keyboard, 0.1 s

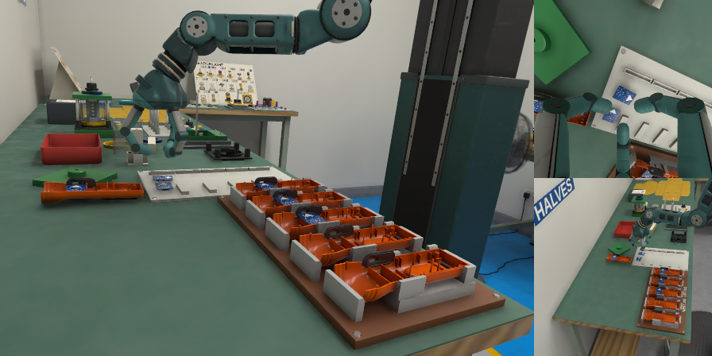R -194 173 726, 1 100 -1, 95 -1 31, 36, tips 0 -26 136, 23 13 137, -23 13 136. Base. Camera 225, 2 27 96, 100 -8 0

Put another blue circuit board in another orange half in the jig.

> f1
